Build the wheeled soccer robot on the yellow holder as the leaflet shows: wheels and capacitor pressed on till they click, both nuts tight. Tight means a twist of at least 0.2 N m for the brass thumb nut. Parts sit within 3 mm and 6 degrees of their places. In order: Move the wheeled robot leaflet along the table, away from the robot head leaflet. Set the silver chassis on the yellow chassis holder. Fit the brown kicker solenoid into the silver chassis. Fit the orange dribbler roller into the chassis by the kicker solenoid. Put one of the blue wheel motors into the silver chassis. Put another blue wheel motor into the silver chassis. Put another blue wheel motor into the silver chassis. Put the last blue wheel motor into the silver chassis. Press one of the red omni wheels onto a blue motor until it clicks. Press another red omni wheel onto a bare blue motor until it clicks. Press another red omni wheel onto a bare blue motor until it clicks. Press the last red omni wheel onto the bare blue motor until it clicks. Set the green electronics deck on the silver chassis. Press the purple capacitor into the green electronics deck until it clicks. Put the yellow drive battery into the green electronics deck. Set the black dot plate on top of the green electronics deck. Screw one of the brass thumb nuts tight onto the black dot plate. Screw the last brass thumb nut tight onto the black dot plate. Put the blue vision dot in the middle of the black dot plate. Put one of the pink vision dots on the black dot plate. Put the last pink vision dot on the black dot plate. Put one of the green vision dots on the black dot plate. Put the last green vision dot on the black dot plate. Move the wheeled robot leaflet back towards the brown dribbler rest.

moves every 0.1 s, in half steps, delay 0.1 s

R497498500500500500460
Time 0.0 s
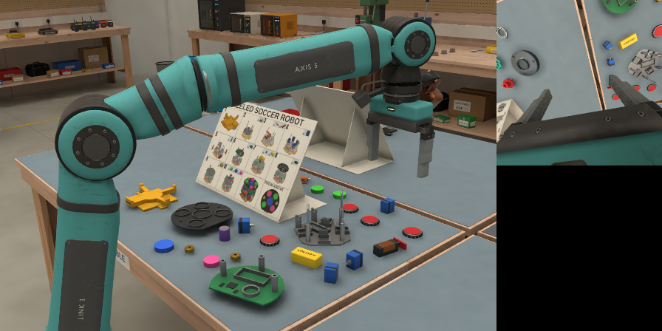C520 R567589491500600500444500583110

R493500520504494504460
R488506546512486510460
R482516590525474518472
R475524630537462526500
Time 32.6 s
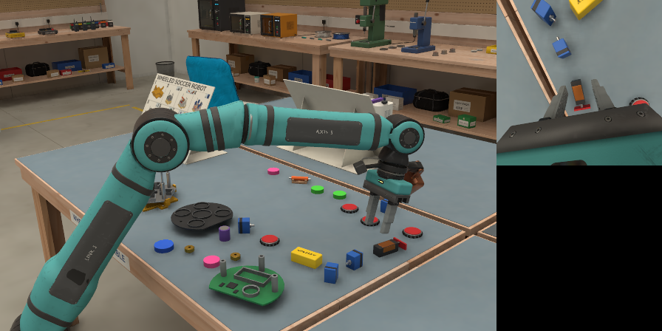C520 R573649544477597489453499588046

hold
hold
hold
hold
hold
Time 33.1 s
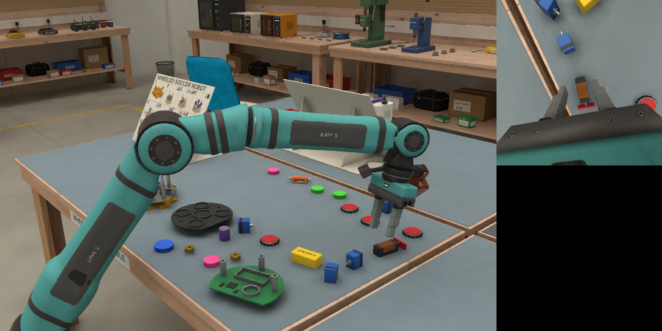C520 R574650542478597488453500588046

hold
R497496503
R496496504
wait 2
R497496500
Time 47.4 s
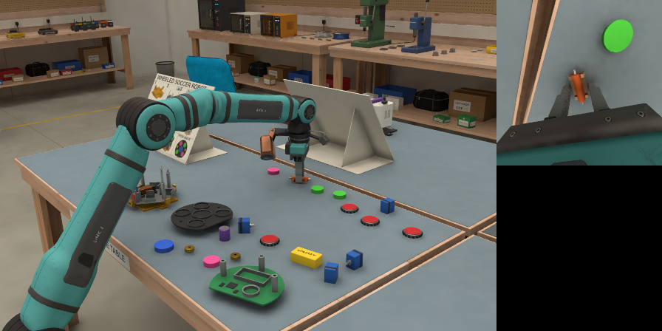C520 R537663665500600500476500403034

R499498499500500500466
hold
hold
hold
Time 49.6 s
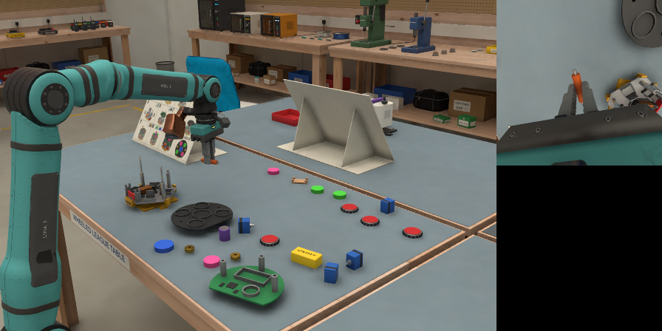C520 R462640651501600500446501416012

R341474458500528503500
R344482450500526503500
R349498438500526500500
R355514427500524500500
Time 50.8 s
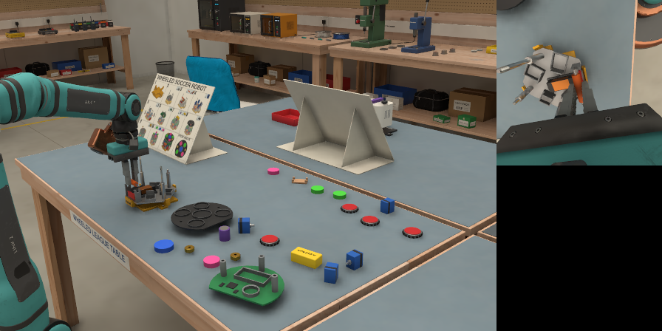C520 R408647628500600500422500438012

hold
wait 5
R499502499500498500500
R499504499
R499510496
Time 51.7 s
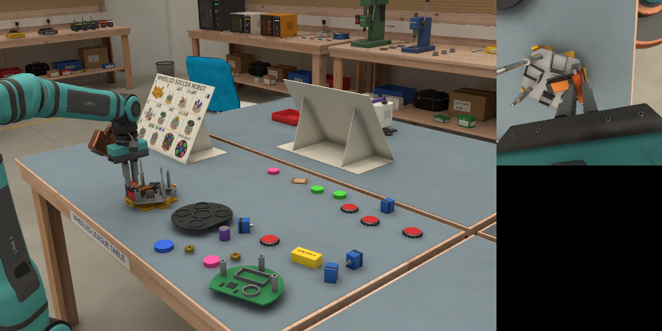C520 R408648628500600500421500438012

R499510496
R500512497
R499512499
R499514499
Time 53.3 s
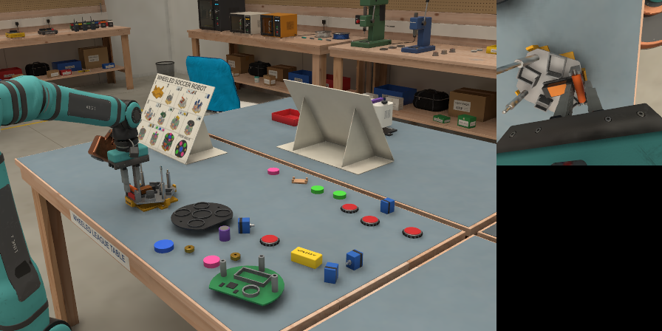C520 R408652628500600500422500438022

hold
R500494497
R506476495
R515456487
R548446464
R584448440501496499500
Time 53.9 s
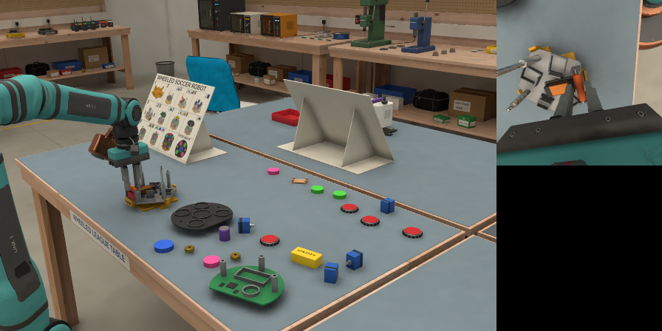C520 R409649628500600500422500438022

R616456422500482494500
R632460413499464490500
R640466413497448484500
R646472416497440481500
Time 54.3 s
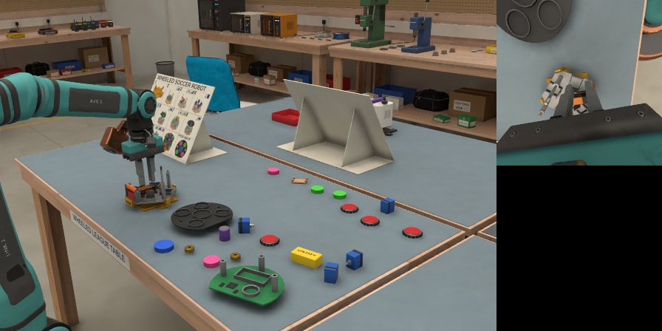C520 R424642617502600501427502432022

R649484424492436480500
R652494427491436478500
R654506428488436478500
R651516425488436478528
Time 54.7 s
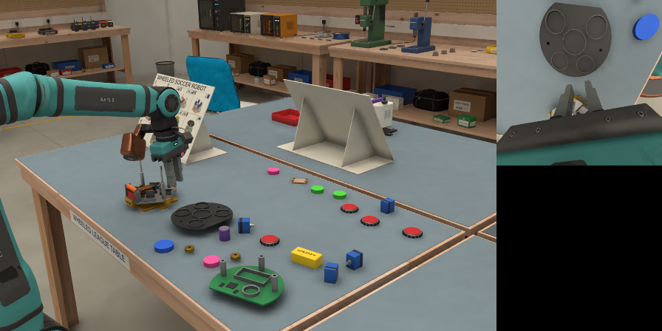C520 R448638604511599501455506411022

R648524422487438480500
R645528419487444480500
R637530422489460485500
R624530425
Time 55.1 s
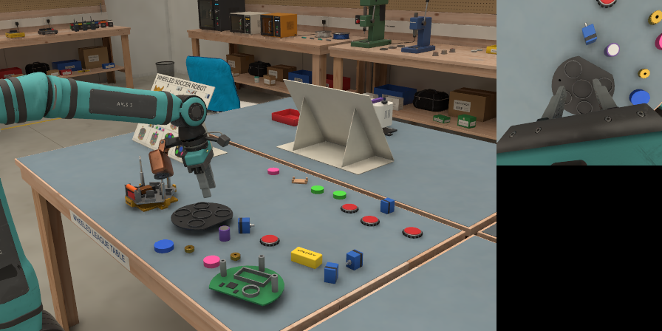C520 R472642592521598501489503401050

R598526438
R572518454
R542510472
hold
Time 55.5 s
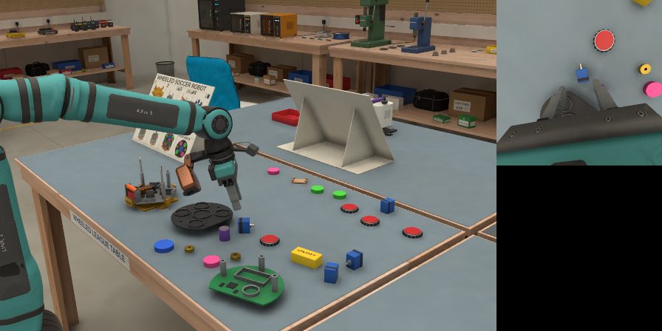C520 R489646581524597500499501400050

hold
hold
hold
hold
hold
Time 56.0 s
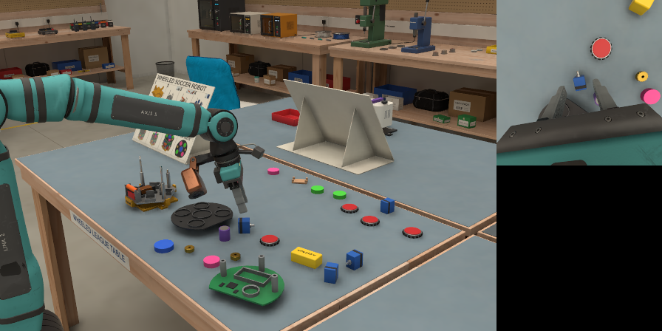C520 R492647579525597500498500400050

R497498500
hold
hold
hold
R499498501
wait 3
R499516499
R497534500500500497500
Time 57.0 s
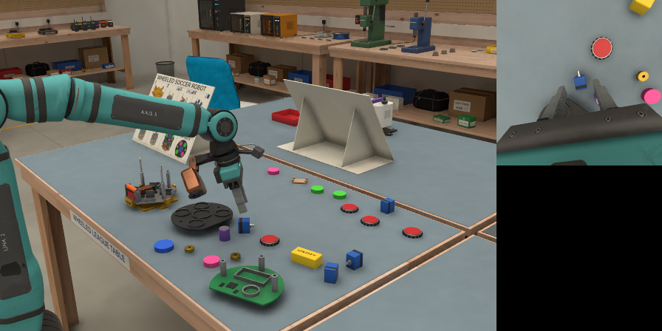C520 R492647580525597500498500400050

R497552500
R497556500
R497550500
R499540499
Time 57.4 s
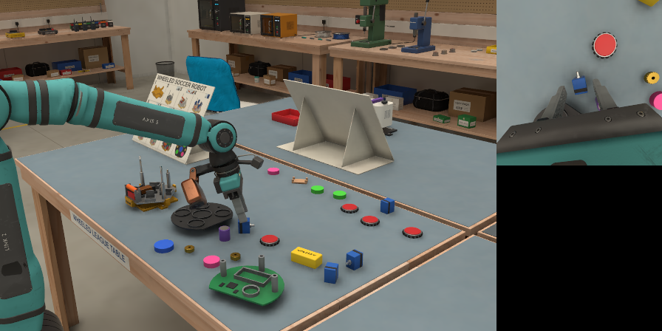C520 R492655580526597500498500400050

hold
R499510499
hold
R497498500500500500460
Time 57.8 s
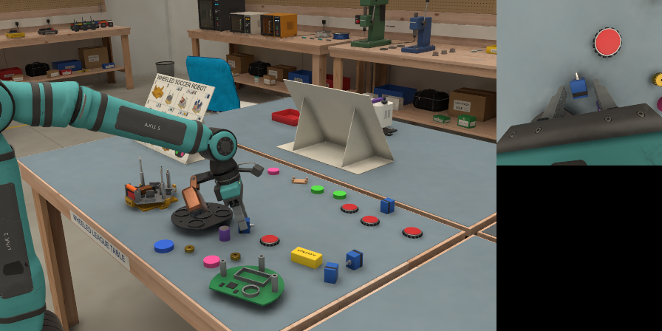C520 R492660580526597500498500400050

R497498500500500500460
R499498499500500500460
R499498499500500500475
hold
hold
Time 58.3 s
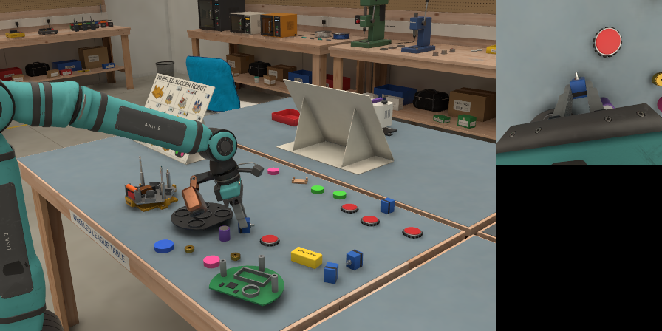C520 R492660580526597500498500400025

R497472503
R491448511
R467426538
R439422569
R416432598500502500500
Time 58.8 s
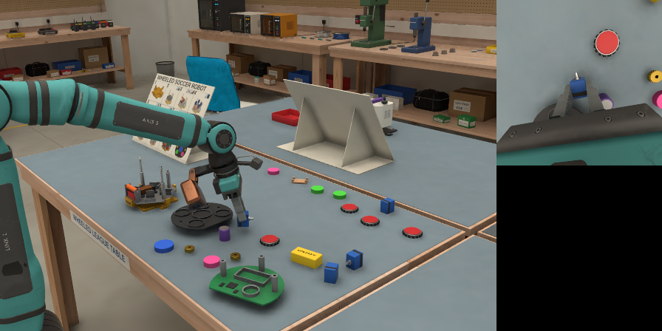C520 R490654582526597500498500400025

R401446614500504500500
R394460621
R388470624501506501500
R385476623501506501500
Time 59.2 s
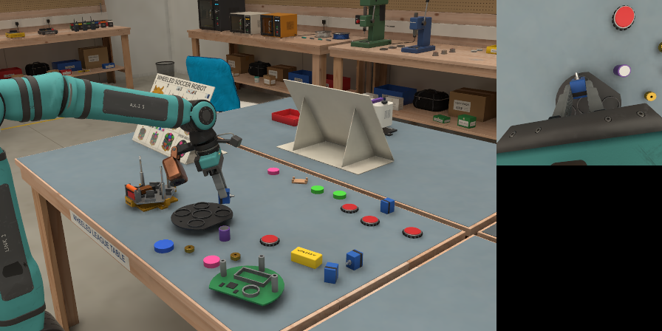C520 R476644599527596498496499400025

R384478622501506501500
R382480620503506500500
R378484616501506501500
R372494603501506501500
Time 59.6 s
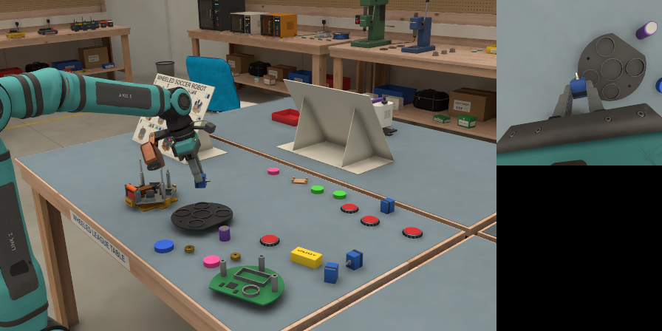C520 R458640619527596497493499400025

R371502584501506501500
R388518556
R414528530
R447532510
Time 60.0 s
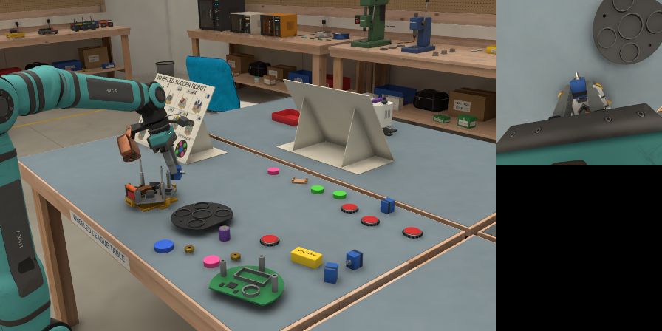C520 R439640634527596497489500401025

R474530502
hold
R497510497
hold
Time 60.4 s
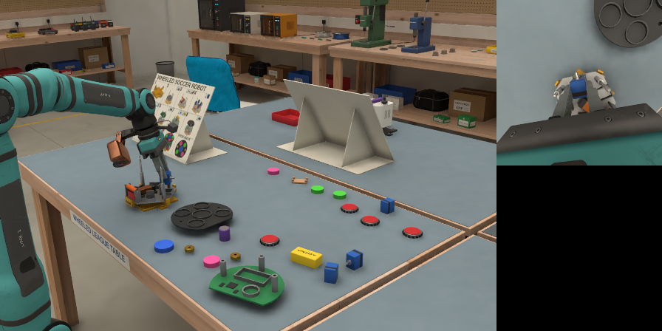C520 R432645636526596497489500401025

hold
hold
hold
hold
R500496497
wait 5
R500498497
R503500497
R503504497
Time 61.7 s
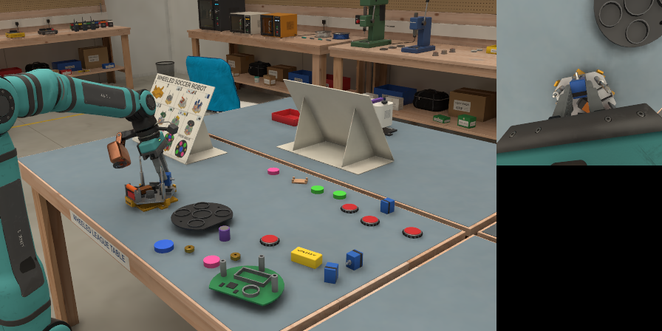C520 R432646636526597497489500401025

R500508497
R499510499
R499512499
R497512497
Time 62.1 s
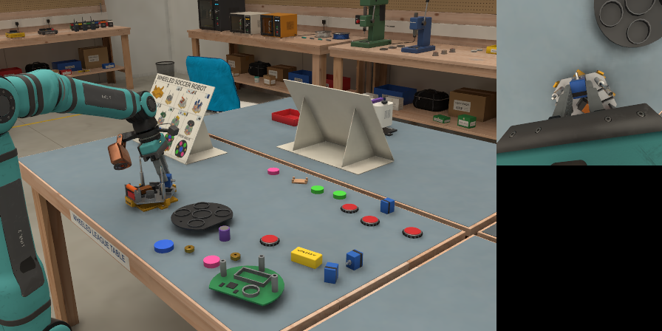C520 R433647636526597497489500401025

R496512498
R496512498
R497512497
R500512497
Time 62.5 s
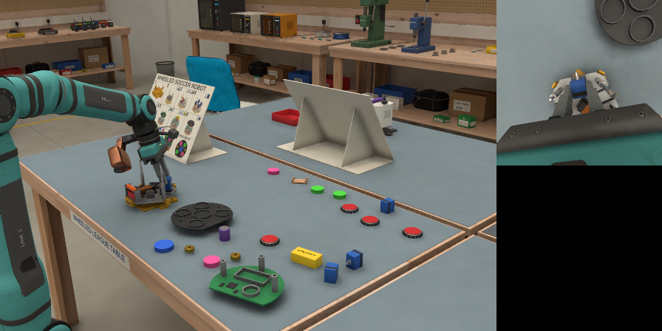C520 R432650636526596497489500401025

R500512497
R500512497
R499512499
R499508499
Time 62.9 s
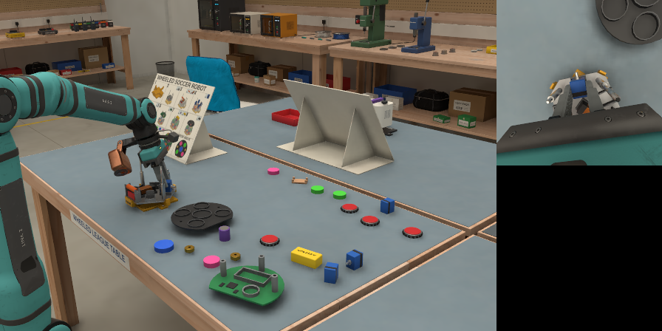C520 R432652636526597497489500401025

hold
hold
R499498499
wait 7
R500498497500500500510
R500498497500500500505
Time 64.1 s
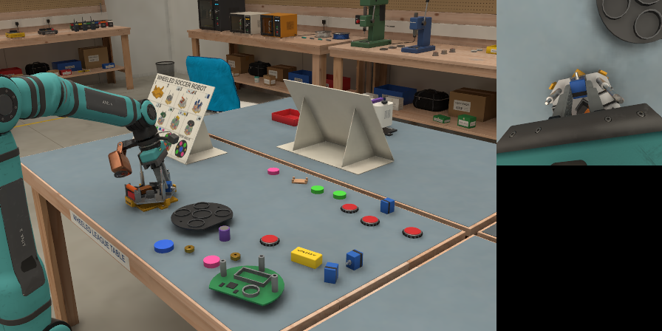C520 R432653636526597497489500401025

R500496497
R499476499
R499450499
R499406499
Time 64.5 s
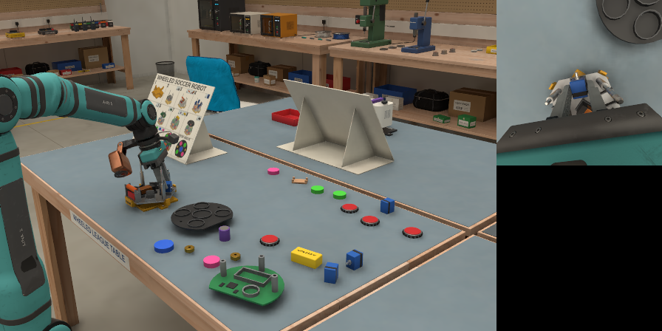C520 R432653636526597497489500401030

R500370497
R508344488500502500500
R521340476501506501500
R546360447500520503500
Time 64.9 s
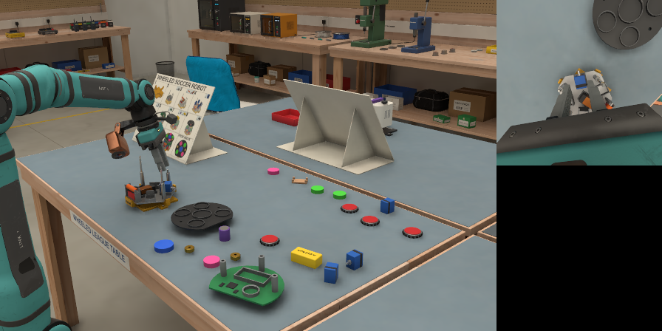C520 R432635636526597497489500401030

R573392417500536506500
R597434390498548507500
R611466378497556508500
R615486371497558508500
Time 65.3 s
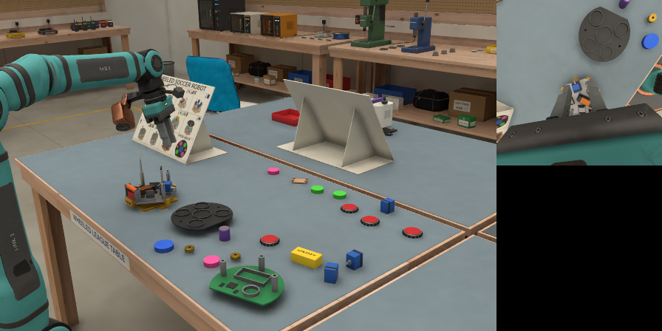C520 R442616625522597494474500403030

R617496370495558507500
R617498367494558505500
R617500367491558502520
R618500368490558501500
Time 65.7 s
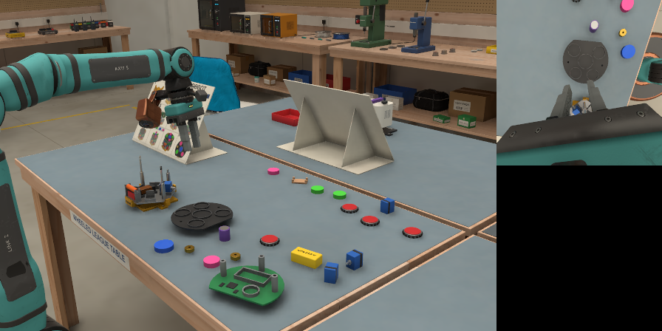C520 R460614604514598487445496417030

R618500368489558502500
R620498367487558501500
R618498365486558499500
R618500368486558497500
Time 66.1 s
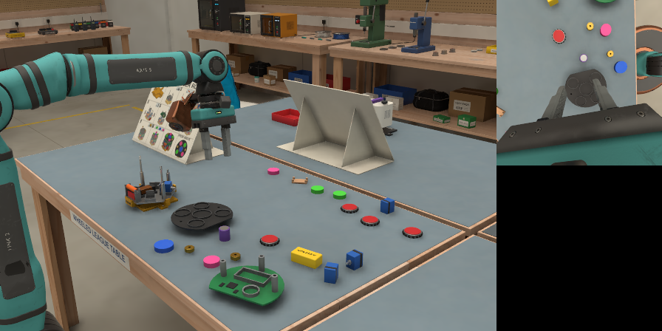C520 R479614583506597478421491439050

R617498367486558497500
R618498368485556495500
R617498367482556495500
R618498368480556493500
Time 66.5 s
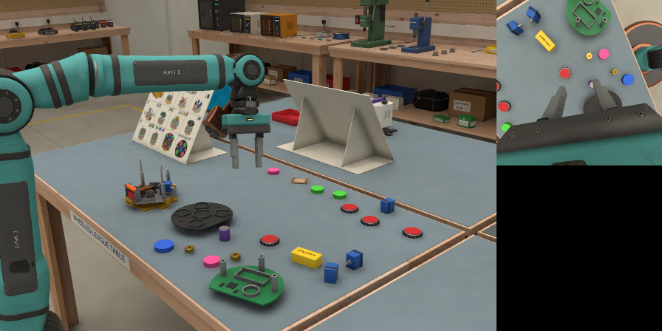C520 R498614562498596471406489468050

R617500367479556492500
R618500368479554492500
R617500370478554490500
R615510371476554489500
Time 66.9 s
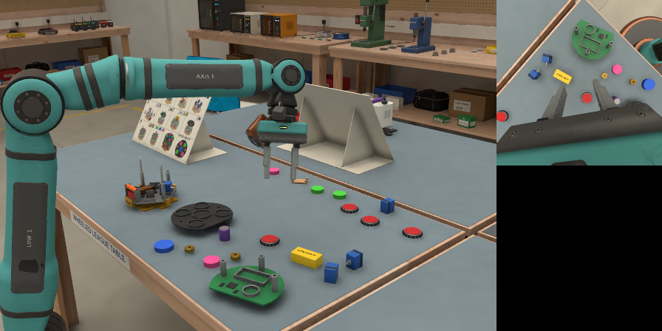C520 R517614541491592463401490499050

R612526374476552489500
R594564393479542489500
R573604417485530492500
R545632448489518494500
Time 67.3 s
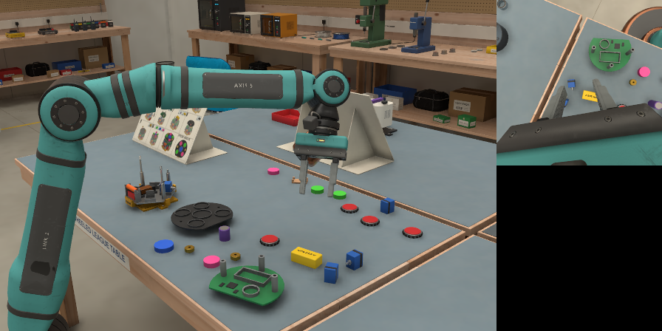C520 R535617521484588456404496529050

R521642473
R506624489
R499594499
R497558500
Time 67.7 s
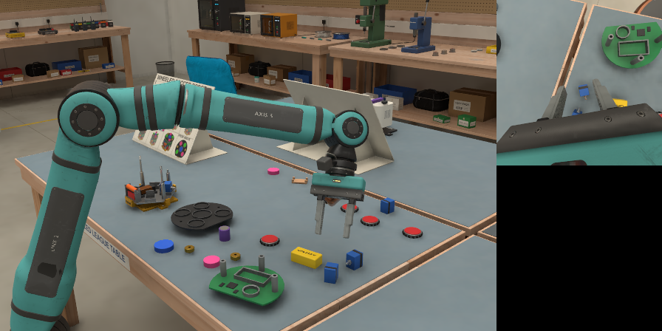C520 R540639514482587453407500537050

hold
hold
hold
hold
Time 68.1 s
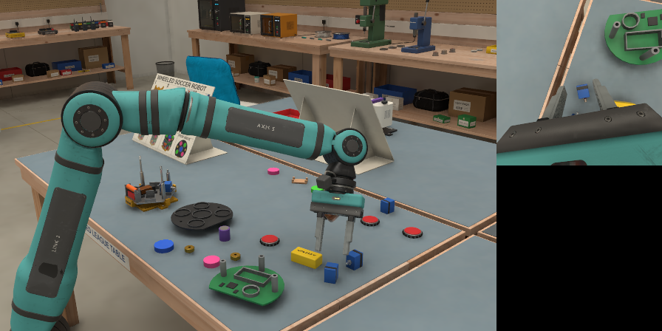C520 R540647514482587453407500536050

hold
hold
R497496503
hold
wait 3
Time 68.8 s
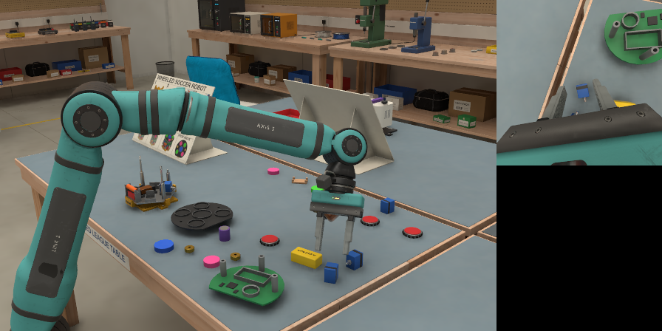C520 R540646514482587453407500536050

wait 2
R497514503
R496534504
R496552504
R497558503
R496550501501500501500
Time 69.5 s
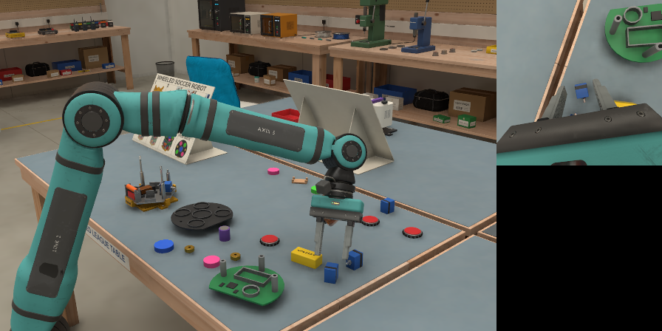C520 R540651514482587453407500536050

R496538501
R497522500
hold
hold
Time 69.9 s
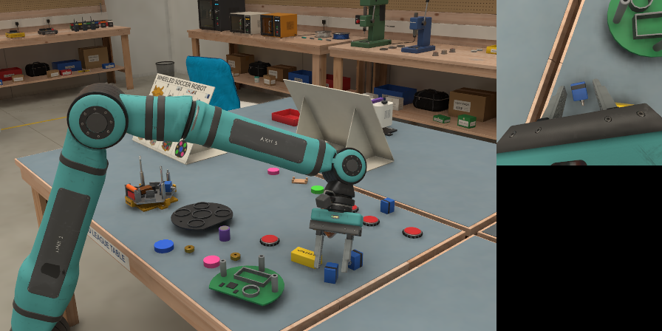C520 R540658515481587454407499536050

R499498501499500499460
R499498501499500499460
R499498501500500500464
R497496500
